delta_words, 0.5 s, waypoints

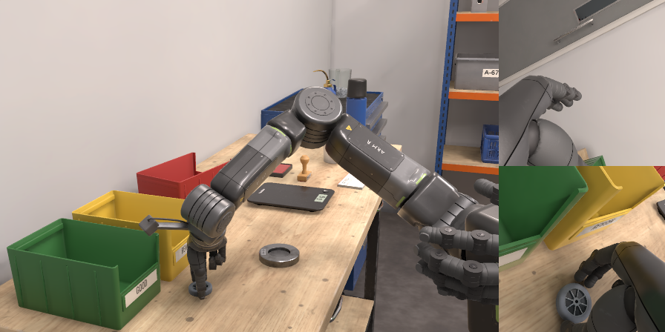R -104 529 936, 0 100 0, -15 0 99, 49, tips 15 15 124, 23 78 125, 6 79 125, -10 41 66, -21 39 59. L 197 193 468, -73 -13 67, 68 -17 71, 96, tips 15 12 123, 21 -106 124, 4 -106 125, -13 -107 122, -28 -104 102. Camera 545, 0 29 96, 100 1 0

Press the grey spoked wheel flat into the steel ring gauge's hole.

R right 0 close 21t500508499i500493500m500495501r500500499l500500500 L right 0 tipaway 0
